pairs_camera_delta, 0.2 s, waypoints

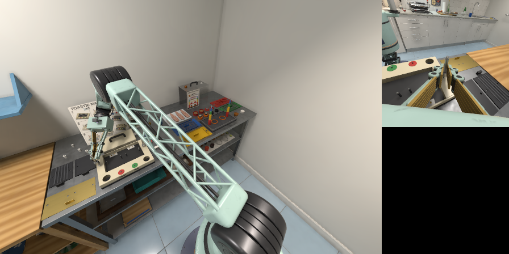R -573 173 765, 7 94 -33, -100 5 -6, 10. Base. Camera 743, 0 -76 -64

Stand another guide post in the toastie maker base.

position x=+1 y=+4 z=+4 rotation rx=-0.2 ry=-0.2 rz=+0.0 grip=-10 | base forward=+0 left=+0 turn_left=+0.0
